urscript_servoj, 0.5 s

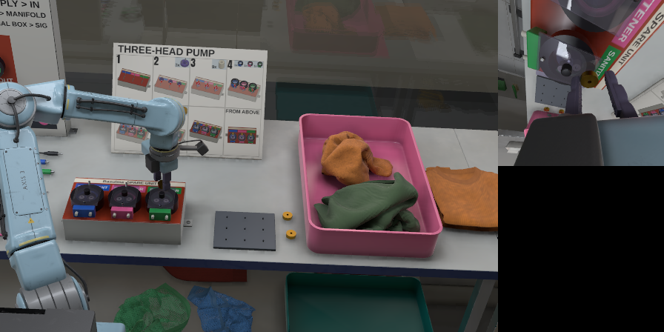R joints -30 54 -86 111 31 88 133, 476 -168 120, 0 0 -100, 81 59 0, 32. Torso joints 470. Camera -809 -322 1177, 79 -3 -61, 1 -100 5
servoj([-0.5217, 0.9350, -1.4945, 1.9434, 0.5349, 1.5426, 2.3177])
rq_move(141)
set_torso([0.470])

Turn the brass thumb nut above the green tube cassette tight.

servoj([-0.4563, 0.7569, -1.2980, 1.9016, 0.4278, 1.3583, 1.7981])
